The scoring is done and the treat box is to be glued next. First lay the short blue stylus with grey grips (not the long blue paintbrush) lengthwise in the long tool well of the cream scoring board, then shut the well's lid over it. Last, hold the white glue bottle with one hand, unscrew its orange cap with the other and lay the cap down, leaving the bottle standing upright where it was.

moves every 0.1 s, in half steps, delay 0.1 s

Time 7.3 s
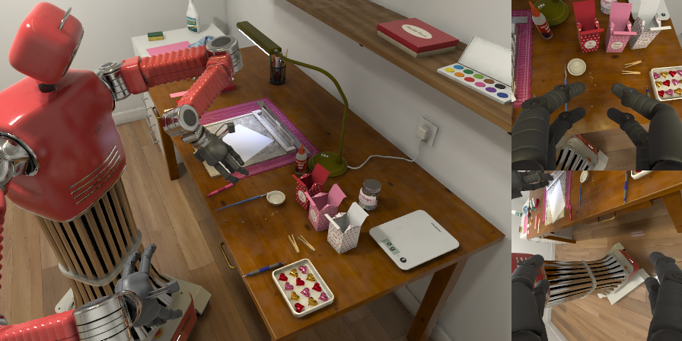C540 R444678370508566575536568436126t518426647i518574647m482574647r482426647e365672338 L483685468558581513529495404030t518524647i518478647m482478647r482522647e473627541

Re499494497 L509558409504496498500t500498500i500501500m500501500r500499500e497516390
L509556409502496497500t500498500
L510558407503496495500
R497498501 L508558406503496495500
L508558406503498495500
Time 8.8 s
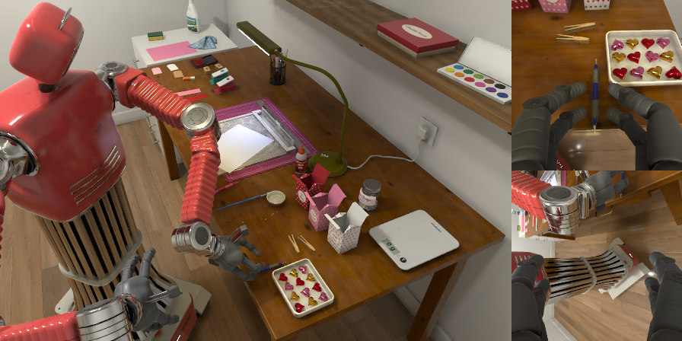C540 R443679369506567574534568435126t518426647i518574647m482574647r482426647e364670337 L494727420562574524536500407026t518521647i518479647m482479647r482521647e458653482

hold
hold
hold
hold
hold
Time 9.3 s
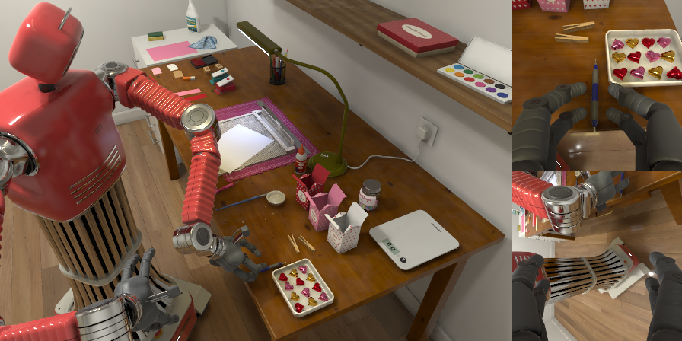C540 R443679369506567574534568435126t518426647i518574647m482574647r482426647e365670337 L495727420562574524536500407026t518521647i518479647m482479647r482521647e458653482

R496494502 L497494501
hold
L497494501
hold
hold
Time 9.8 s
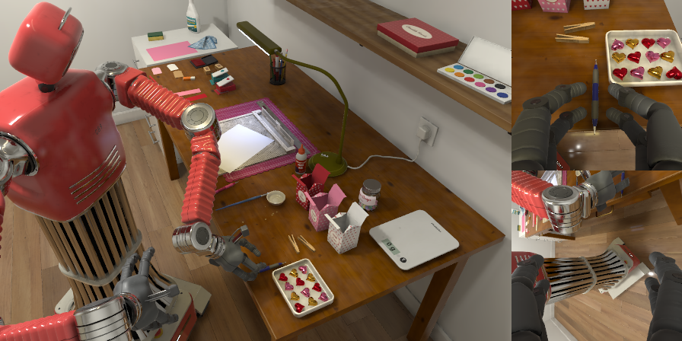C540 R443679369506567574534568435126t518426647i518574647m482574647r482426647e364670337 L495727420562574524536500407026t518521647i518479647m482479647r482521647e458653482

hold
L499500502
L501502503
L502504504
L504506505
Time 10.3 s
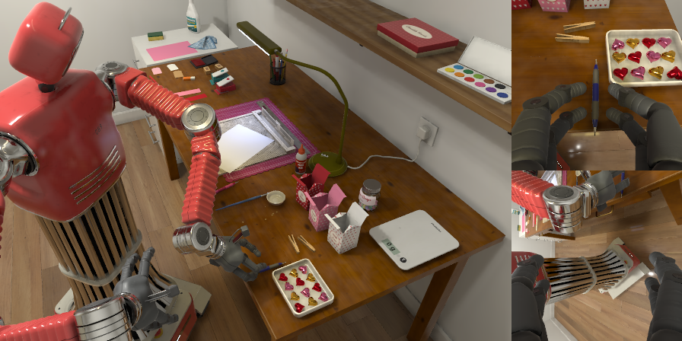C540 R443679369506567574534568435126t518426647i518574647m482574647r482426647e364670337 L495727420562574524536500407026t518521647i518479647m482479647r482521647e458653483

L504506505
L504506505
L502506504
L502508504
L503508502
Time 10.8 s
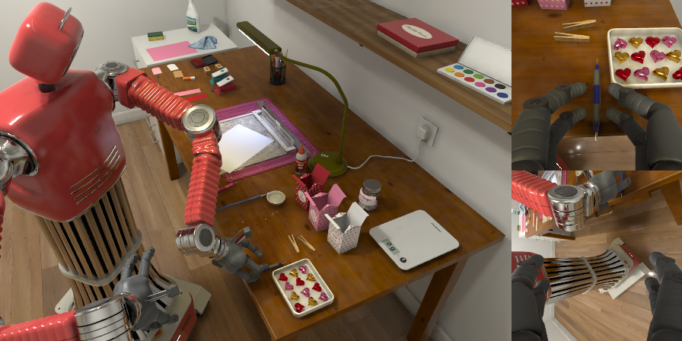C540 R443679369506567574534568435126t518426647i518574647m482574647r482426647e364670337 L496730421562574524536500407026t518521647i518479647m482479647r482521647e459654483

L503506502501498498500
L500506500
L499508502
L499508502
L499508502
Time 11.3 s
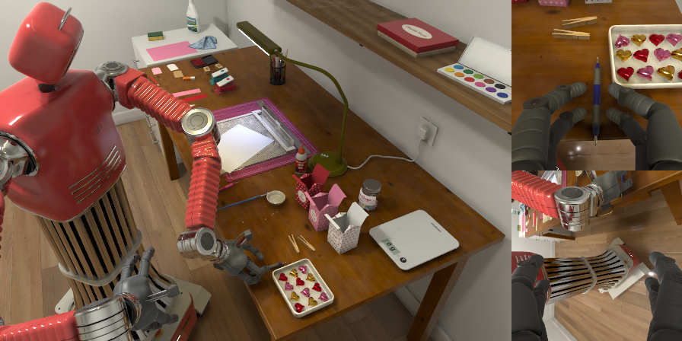C540 R443679369506567574534568435126t518426647i518574647m482574647r482426647e364670337 L497733422563574525537500407026t518521647i518479647m482479647r482521647e458656482

L499496502
L497496501
hold
hold
hold
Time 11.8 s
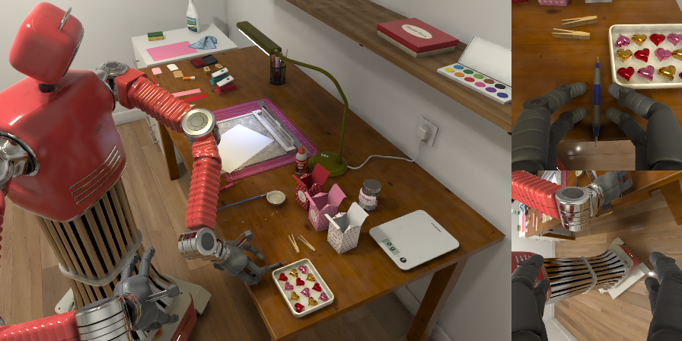C540 R443679369505567574534568435126t518426647i518574647m482574647r482426647e364670337 L497733422563574525537500407026t518521647i518479647m482479647r482521647e458657482

hold
Lt500499500i500501500m500501500r500499500
Lt500495500i500505500m500505500r500495500
Lt500495500i500506500m500506500r500494500
Lt500495500i500506500m500506500r500494500
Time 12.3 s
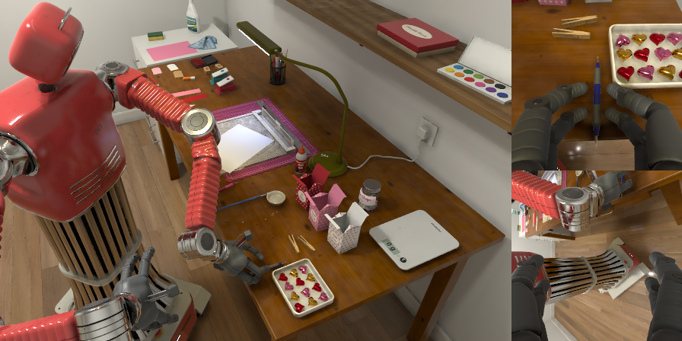C540 R443679369506567574534568435126t518426647i518574647m482574647r482426647e364670337 L497733422563574525537500407020t518518647i518482647m482482647r482518647e458657482

Lt500495500i500506500m500506500r500494500
Lt500495500i500506500m500506500r500494500
Lt500495500i500506500m500506500r500494500
Lt500495500i500506500m500501500r500499500
Lt500495500i500506500m500501499r500499499
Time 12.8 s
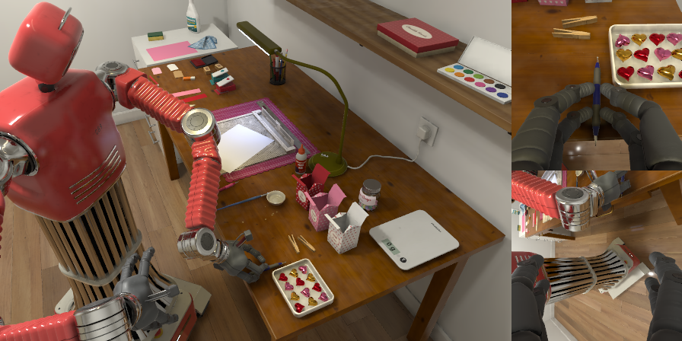C540 R443679369506567574534568435126t518426647i518574647m482574647r482426647e364670337 L497733422563574525537500407004t518510647i518491647m482488648r482512648e458657482

Lt500495500
L499500502t500498499i500504498m500507498r500493498
Lt500496497i500508495m500511496r500489496
Lt500498498i500505497m500508497r500492497
hold
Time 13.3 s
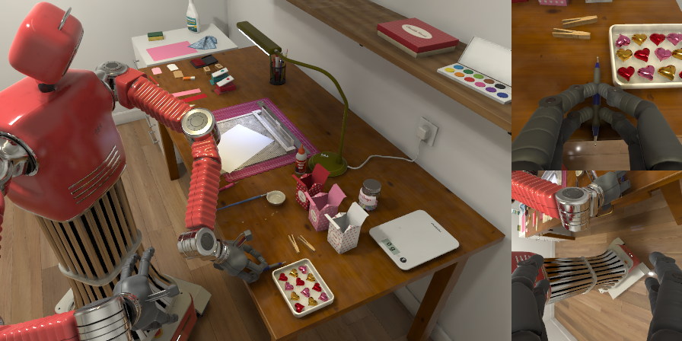C540 R443679369506567574534568435126t518426647i518574647m482574647r482426647e364670337 L497733422563574525537500407000t518507646i518495646m482488647r482511647e458657482

hold
L497490501
L496480500r500493498
L491464504500502500500
L487452511500504500500
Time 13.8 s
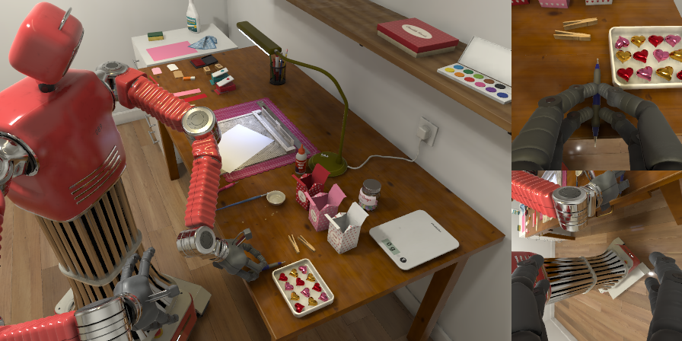C540 R443679369505567574534568435126t518426647i518574647m482574647r482426647e364670337 L496731422562574525536500407000t518507646i518495646m482488647r482511647e458656483

L487450529503508499500
L487454548505512499500t500498499i500503498
L489462573508516498500
L490470593510520499500
L492476605513524498500
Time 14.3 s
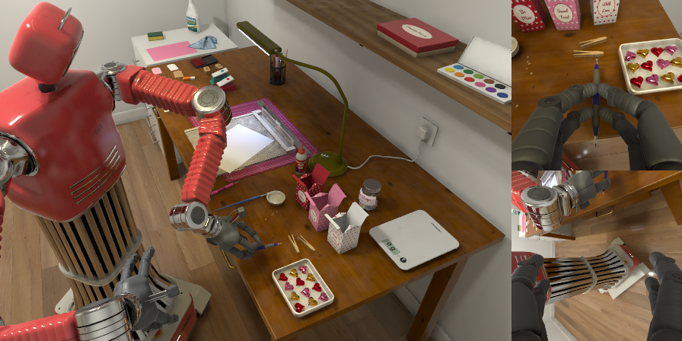C540 R443679369505567574534568435126t518426647i518574647m482574647r482426647e364670337 L493720434566572521526504404000t518507646i518494646m482488647r482511647e466646494

L494480613513526498500
L494482613514526499500
L495482616514526499500
L497484616514526499500
L500486615514526499500e502464609
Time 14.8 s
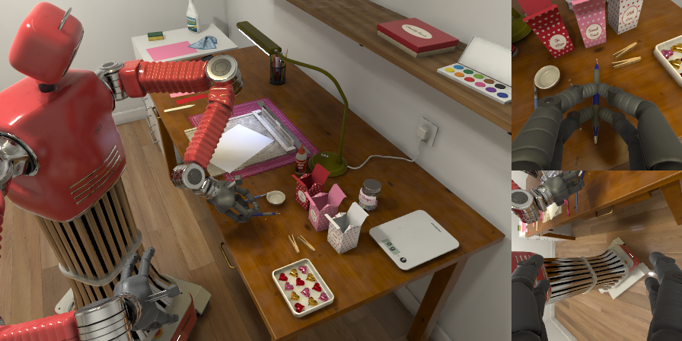C540 R443679369505567574534568435126t518426647i518574647m482574647r482426647e364670337 L492715463571570512502515401000t518507646i518494646m482488647r482511647e473635521

Re500500500 L501488618514526499500e494462613
L500488615513528498500e484470622
L500492615514528499500e475498641
L506488614514528499500e458502653
L507492619515528498500e442498657
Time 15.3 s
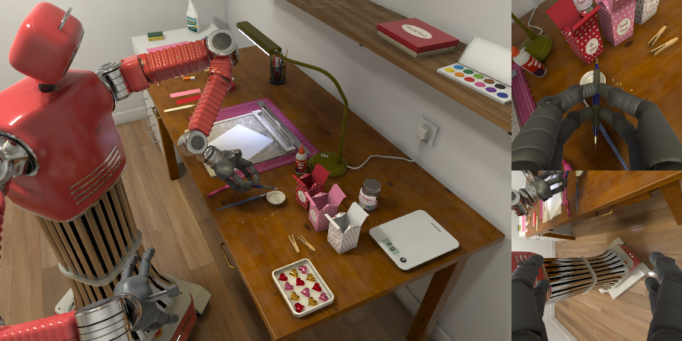C540 R443679369505567574534568435126t518426647i518574647m482574647r482426647e364670337 L493713493573568502477527406000t518507646i518494646m482488647r482511647e471628554

L507492615515528498500e424496655
L506494602514526499500
L504496589512522500500e403536633
L506496579510520499500e392558624
L508498580510520499500e374572615
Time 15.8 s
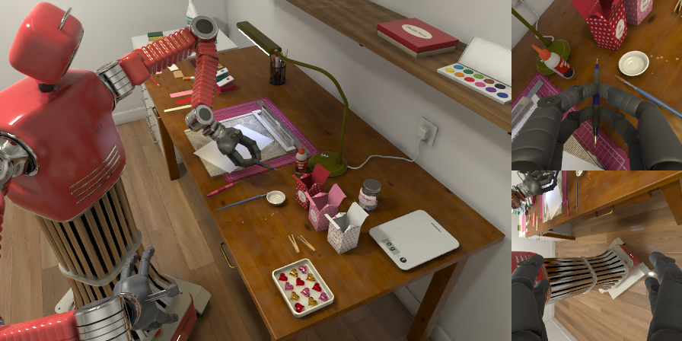C540 R443679369505567574534568435126t518426647i518574647m482574647r482426647e364670337 L494712519573568493457538418000t518507646i518494646m482488647r482511647e450631593

L509498581510522499500e362580599
L508498582510522499500e359582578
L510498591512524500500e359570559
L512500596514526499500e375542541
L514502607517528499500e391512529
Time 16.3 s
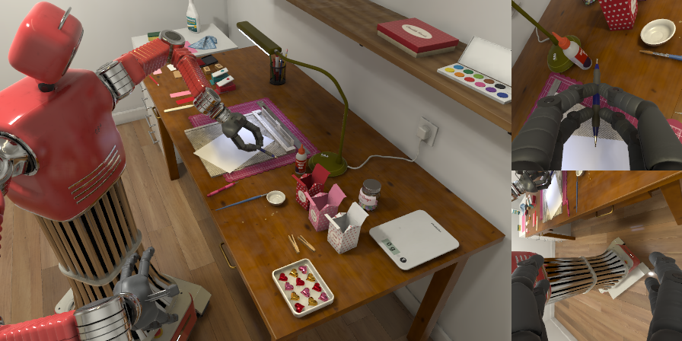C540 R443679369505567574534568435126t518426647i518574647m482574647r482426647e364670337 L497712541570569484441545433000t518507646i518494646m482488647r482511647e414650616

L516500608516530500500
L517500606514530499500
L517500599514530499500
L517502595514528499500e476478504
Re500498500 L518504586514526499500e489482503
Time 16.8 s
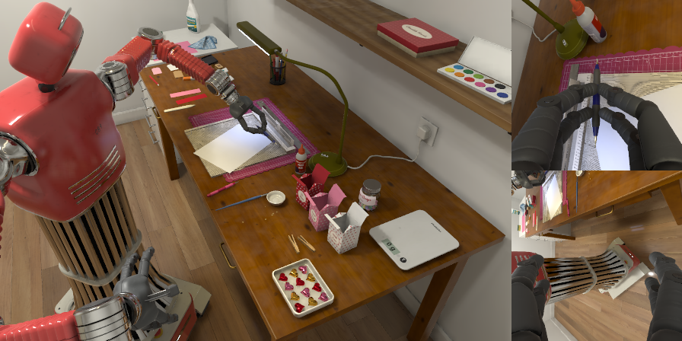C540 R443679369506567574534568435126t518426647i518574647m482574647r482426647e364670337 L501713568565572475426552457000t518507646i518494646m482488647r482511647e394648621

L520506582513524498500e501490498
L523516573510520499500
L529522560507516500500
L531528542506510501500
L529530529504506500500
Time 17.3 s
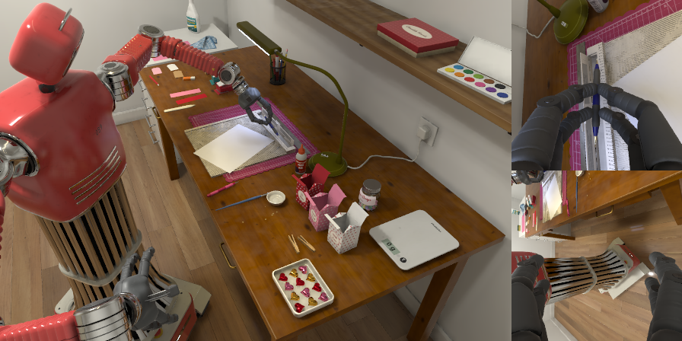C540 R443679369506567574534568435126t518426647i518574647m482574647r482426647e364670337 L507717588560574470420555475000t518507646i518494646m482488647r482511647e395646621

L523524516
L514516511
hold
hold
hold
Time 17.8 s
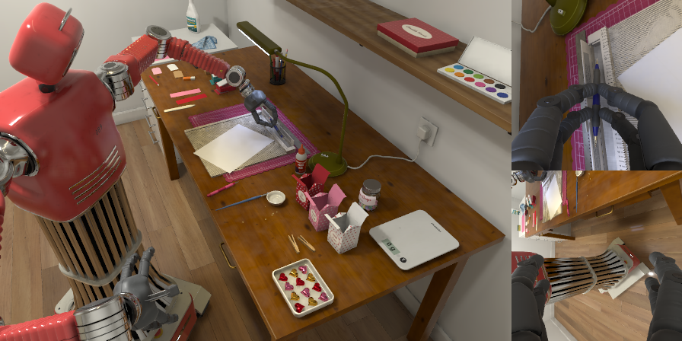C540 R443679369506567574534568435126t518426647i518574647m482574647r482426647e364670337 L512722591560574470420555477000t518507646i518494646m482488647r482511647e401647620

hold
hold
L500500500
L502502501
L502506501
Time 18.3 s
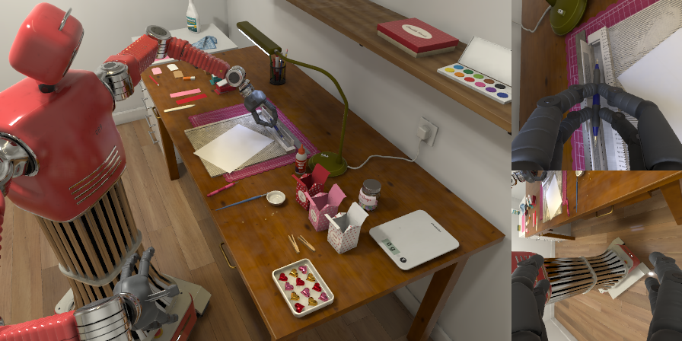C540 R443679369506567574534568435126t518426647i518574647m482574647r482426647e364670337 L512723591560574470420555477000t518507646i518494646m482488647r482511647e401647620

L502506501501500498500
L502508501
L502508501
L502508501
L501508503
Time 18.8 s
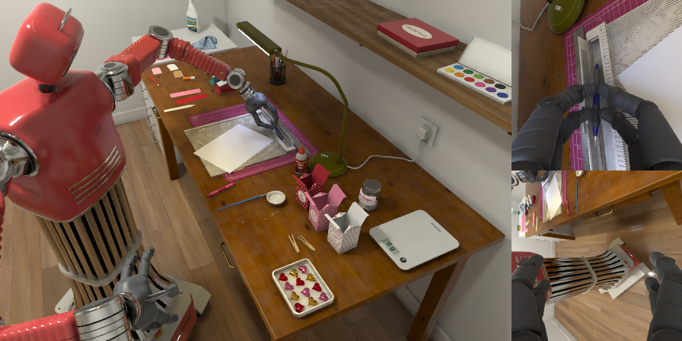C540 R443679369506567574534568435126t518426647i518574647m482574647r482426647e364670337 L512725591560574471420556478000t518507646i518494646m482488647r482511647e403647620

L499510502
L499508502e501506498
L500508500e501508498
L500506500e498510499
Le496508500
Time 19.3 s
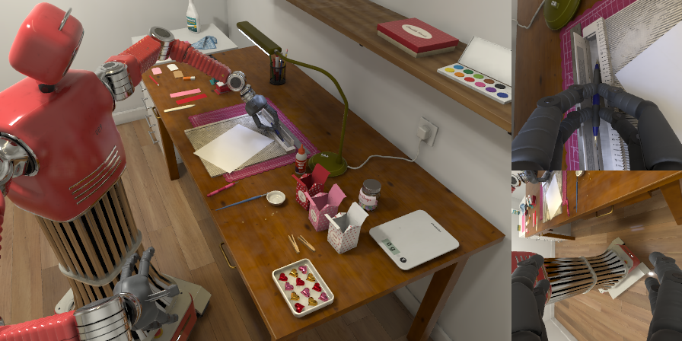C540 R443679369506567574534568435126t518426647i518574647m482574647r482426647e364670337 L513728592560574471420556478000t518507646i518494646m482488647r482510647e404648619

L499496502e502498501
L499496502
hold
hold
hold
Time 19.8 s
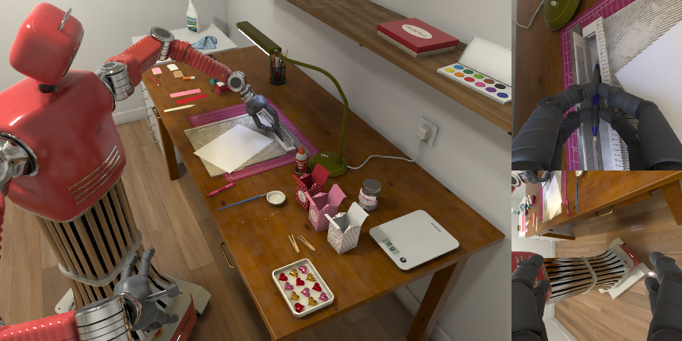C540 R443679369506567574534568435126t518426647i518574647m482574647r482426647e364670337 L513728592560574471420556478000t518507646i518494646m482488647r482510647e404648619

hold
L498496499i500503499r500494497
L497496498t500502500i500499500m500504498r500498498
L496494500t500506500i500493500m500499499r500503499
L496492500t500507501i500491501m500497500r500504500
L497488501m500497500r500504500
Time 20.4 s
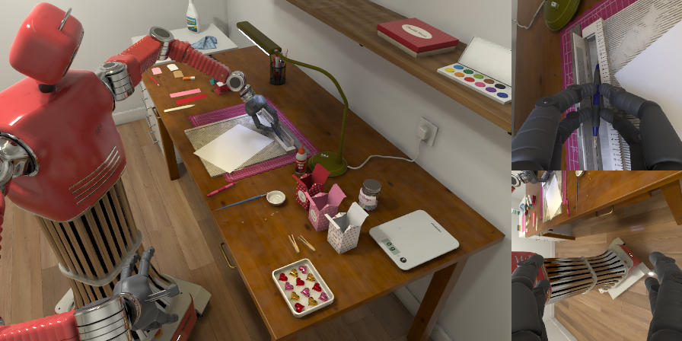C540 R443679369506567574534568435126t518426647i518574647m482574647r482426647e364670337 L512727591560574471420556478004t518511646i518491646m482487647r482512646e403648619

L498484499
L498474499t500501500r500501500
L496464500
L497464501
L497474501
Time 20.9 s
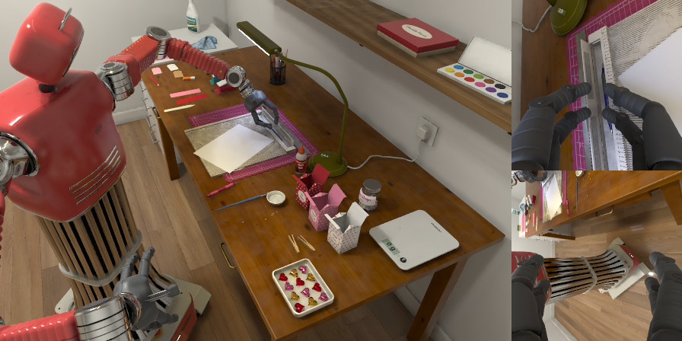C540 R443679369506567574534568435126t518426647i518574647m482574647r482426647e364670337 L512721591560574471420556478014t518515647i518485647m482485647r482515647e401648620

hold
L500494500
hold
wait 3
L501500498
hold
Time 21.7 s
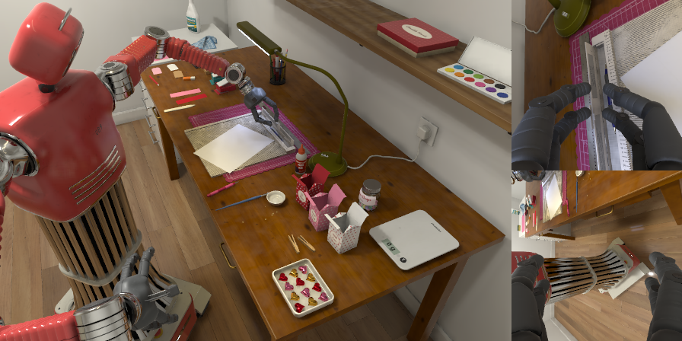C540 R443679369506567574534568435126t518426647i518574647m482574647r482426647e364670337 L512719591560574471420556478014t518515647i518485647m482485647r482515647e400647620

hold
hold
R499498518497502505500 L501496503496496502500t500498500i500502500m500502500r500498500
R500502538494502513500 L507494504492490505500t500495500i500505500m500505500r500495500
R502506567492504521500 L513492506486482508500t500495500i500506500m500505500r500495500
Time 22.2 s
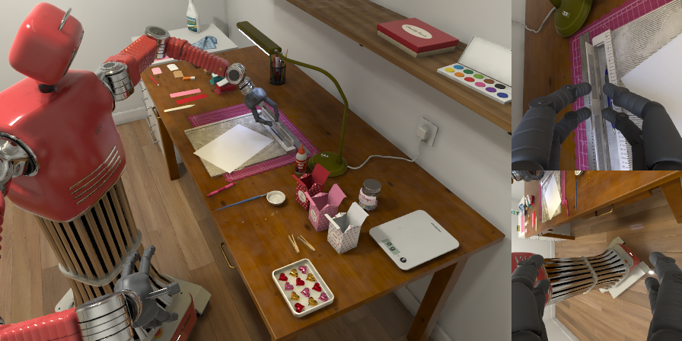C540 R443679371504569573532568434126t518426647i518574647m482574647r482426647e365670337 L512719591560574471420555475012t518514647i518486647m482486647r482514647e400647620

R504510586488506528500e528486503 L518492509481476512500t500495500i500506500m500506500r500495500
R503512598482506529500e538482507 L520492510478474513500t500495500i500506500m500506500r500495500
R503512598480506530500 L522492511478472513500t500495500i500505500m500506500r500495500
R507514603476508528500 L522494511477472514500t500499499i500502499m500502499r500499499
R509514601474508524500 L522494511477474514500t500495498i500508497m500507497r500493497
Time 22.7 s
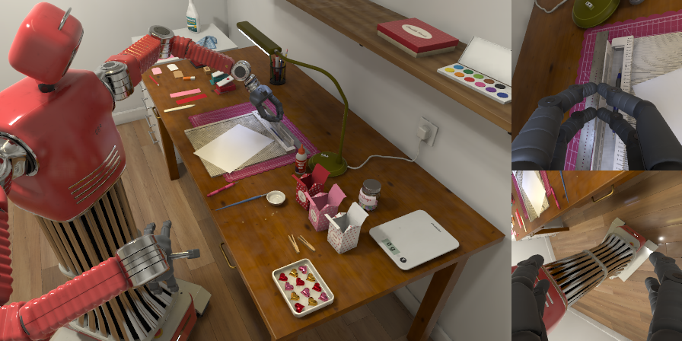C540 R443683394489578562511563423126t518426647i518574647m482574647r482426647e374668340 L517718594559575471424540449000t518507647i518493648m482493647r482508647e405647619

R511512601471508520500e572474528 L522496511478474513500
R514512600469510516500e578466533 L520498512479474511500r500494498
R519512596469510512500e581470544 L519500511481476512500
R522514598467510508500e584460551 L519502511481478512500
R529514598466512502500e585456561 L523504512479476511500
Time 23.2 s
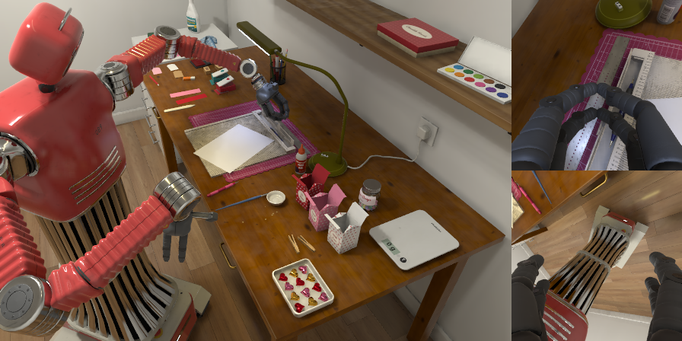C540 R447688420480590540496540408126t518426647i518574647m482574647r482426647e394663349 L523718596557576469435519427000t518506647i518494647m482494646r482507646e411646618

R533512595467512496500e585460573 L521508515479474511500t500496498i500506497m500505498
R538508596467512492500e580446577 L519510511482478510500r500495498
R540508592468512487500e574444583 L509518508488484509500
R544506593471514482500e569454594 L497518501492490505500t500497498
R543504587475512480500 L484518495496494502500i500505498
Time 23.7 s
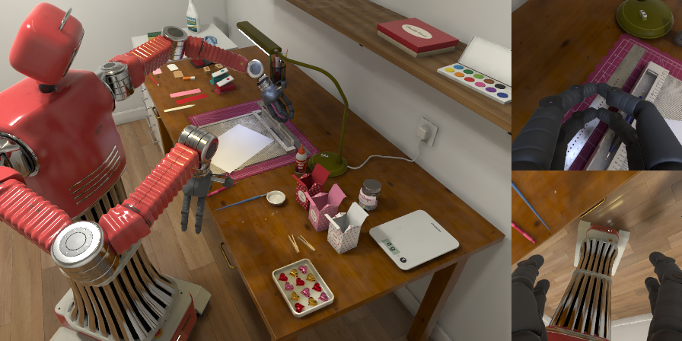C540 R457692444488599512487511401126t518426647i518574647m482574647r482426647e416649369 L527722599556577468449501414000t518506647i518494647m482494646r482507646e418646615

R536500569481510481500 L472510488
R525498548488506486500 L466506486m500504498
R511500523495504492500 L468504487r500496498
L472504488
R500498500500500500500 L477504488
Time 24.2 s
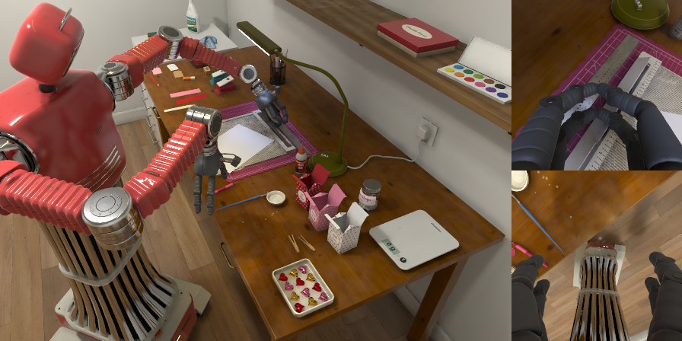C540 R464693457500600500480500402126t518426647i518574647m482574647r482426647e425644386 L521725596556577468450500413000t518507646i518494647m482494646r482507646e413647617

R498496499 L480506490
L484508495
L490508497t500497499i500504498
L492510498
L496512500
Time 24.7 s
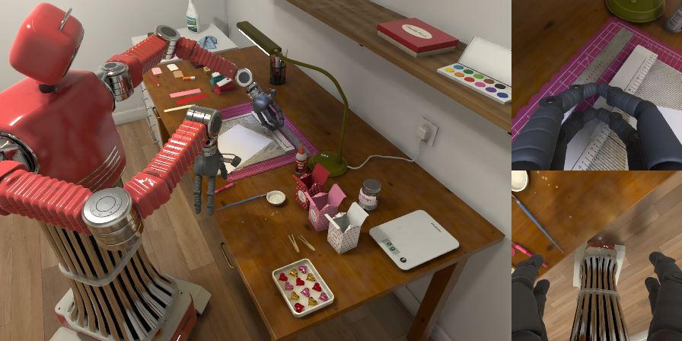C540 R464692457500600500480500402126t518426647i518574647m482574647r482426647e426644386 L517727594556576468450500413000t518507646i518494647m482494646r482506646e410646618

L496514500m500504498r500497499
L497518501
L497522501t500498498r500498499
hold
Lr500498500
L495522501m500504499
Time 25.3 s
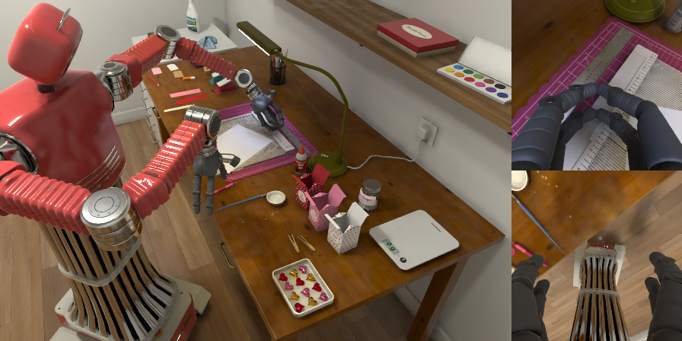C540 R464692457500600500480500402126t518426647i518574647m482574647r482426647e425644386 L517728594557576468450501413000t518507646i518494646m482494645r482506644e411646618

hold
hold
hold
R503498502
R507498504
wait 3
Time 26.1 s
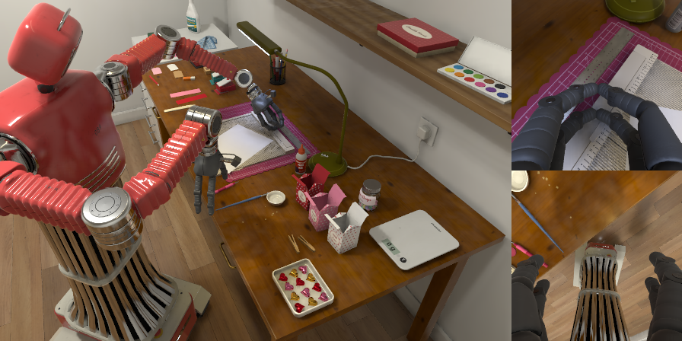C540 R465692457500600500480500402126t518426647i518574647m482574647r482426647e426644386 L517728594557576468450501413000t518507646i518494646m482493645r482506644e411647618

L495528501r500498500
L495534501m500503499
L495536501
hold
hold
Li500503498
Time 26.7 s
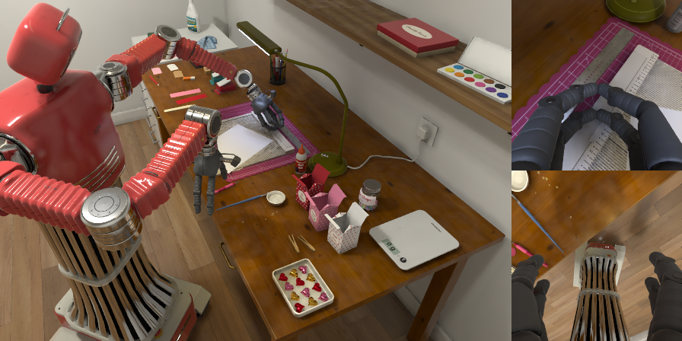C540 R464692457500600500480500402126t518426647i518574647m482574647r482426647e426644386 L517728594557576468450501413000t518507646i518494646m482494644r482506643e411647617

Lr500499501
hold
L493538500m500502501
L493544500
L493546500
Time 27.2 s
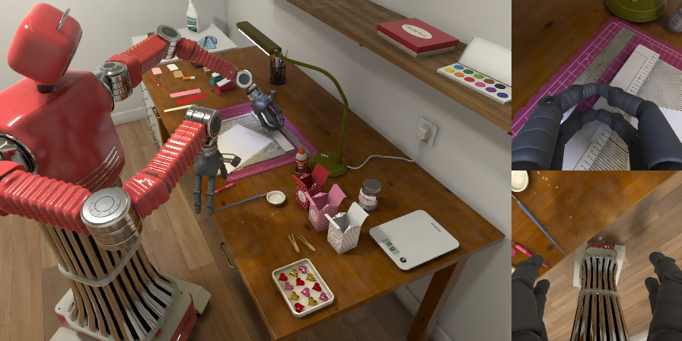C540 R464692457500600500480500402126t518426647i518574647m482574647r482426647e426644386 L518729594557576468451501413000t518507646i518494646m482494643r482507643e412647617

hold
Lr500499502
Lm500501502
L491542499t500498499i500503499m500500502r500499502
L488530497t500509502i500491502m500488505r500510505
L484512495t500530503i500470503m500467506r500531506
